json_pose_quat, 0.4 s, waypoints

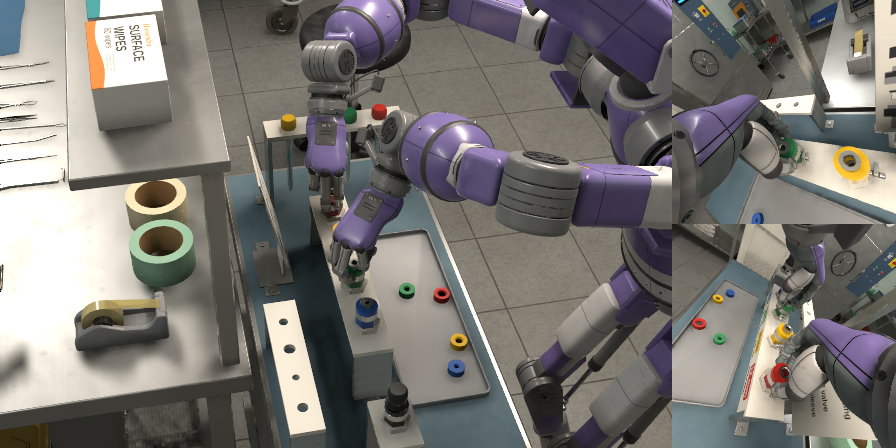R 523 -103 153, 0 -1 -100, 26 97 -1, 26, tips 14 25 124, 24 65 125, 6 66 125, -10 41 57. L 521 65 153, 0 0 -100, -76 -65 0, 26, tips 15 -26 124, 24 -66 126, 7 -66 125, -10 -41 57. Base. Camera 773 1155 1268, -15 -72 -68, -98 19 1
{"right": {"position": [0.523, -0.103, 0.153], "rotation": [0.002, 0.129, 0.992, -0.006], "gripper": 0.026, "thumb": [0.014, 0.025, 0.124], "index": [0.024, 0.065, 0.125], "middle": [0.006, 0.066, 0.125], "ring": [-0.010, 0.041, 0.057]}, "left": {"position": [0.521, 0.065, 0.153], "rotation": [0.000, -0.908, 0.418, -0.001], "gripper": 0.026, "thumb": [0.015, -0.026, 0.124], "index": [0.024, -0.066, 0.126], "middle": [0.007, -0.066, 0.125], "ring": [-0.010, -0.041, 0.057]}, "base": [0.000, 0.000, 0.000]}

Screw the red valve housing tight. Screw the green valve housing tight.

{"right": {"rotation": [0.002, 0.447, 0.895, -0.003], "gripper": 0.011, "thumb": [0.016, 0.036, 0.122], "index": [0.023, 0.059, 0.124], "middle": [0.006, 0.061, 0.123]}, "left": {"position": [0.521, 0.065, 0.154], "rotation": [0.000, -0.739, 0.673, 0.001], "gripper": 0.011, "thumb": [0.016, -0.036, 0.121], "index": [0.023, -0.059, 0.124], "middle": [0.006, -0.062, 0.124], "ring": [-0.010, -0.042, 0.056]}}
